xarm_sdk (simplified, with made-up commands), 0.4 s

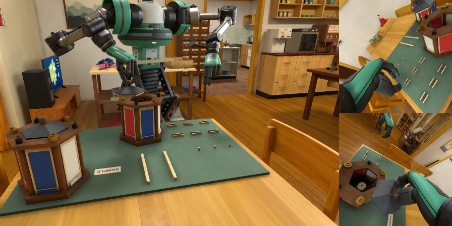R 384 -345 295, 0 0 -100, 64 77 0, 8, tips 18 39 125, 22 63 124, 4 61 123, -10 40 66, -21 39 59. L 433 55 248, 0 0 -100, -66 75 0, 20, tips 15 -29 125, 24 -64 126, 6 -64 125, -10 -40 66, -22 -39 60. Base. Camera 1155 -735 468, -74 57 -34, 61 79 0
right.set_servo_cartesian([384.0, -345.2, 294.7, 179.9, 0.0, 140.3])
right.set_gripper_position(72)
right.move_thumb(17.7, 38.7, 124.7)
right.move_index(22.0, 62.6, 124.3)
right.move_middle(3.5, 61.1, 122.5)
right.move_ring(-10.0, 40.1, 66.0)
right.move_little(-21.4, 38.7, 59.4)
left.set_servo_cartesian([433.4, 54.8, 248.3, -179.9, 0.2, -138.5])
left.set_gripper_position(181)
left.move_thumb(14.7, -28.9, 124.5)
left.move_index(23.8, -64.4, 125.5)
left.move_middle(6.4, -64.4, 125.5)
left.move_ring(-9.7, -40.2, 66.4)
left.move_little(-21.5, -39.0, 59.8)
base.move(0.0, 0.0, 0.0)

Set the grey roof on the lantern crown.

right.set_servo_cartesian([327.8, -269.2, 289.7, 179.6, -0.5, 149.0])
right.set_gripper_position(0)
right.move_thumb(17.4, 61.4, 115.6)
right.move_index(20.9, 52.1, 120.8)
right.move_middle(4.5, 51.2, 117.6)
right.move_ring(-10.0, 40.8, 65.7)
right.move_little(-21.2, 38.6, 59.4)
left.set_servo_cartesian([433.4, 54.8, 248.3, -179.8, 0.2, -138.5])
left.set_gripper_position(182)
left.move_thumb(15.5, -29.1, 124.8)
left.move_middle(5.7, -64.9, 124.7)
left.move_ring(-9.8, -40.8, 66.1)
left.move_little(-21.3, -39.0, 59.9)
base.move(-0.1, 0.0, 0.0)
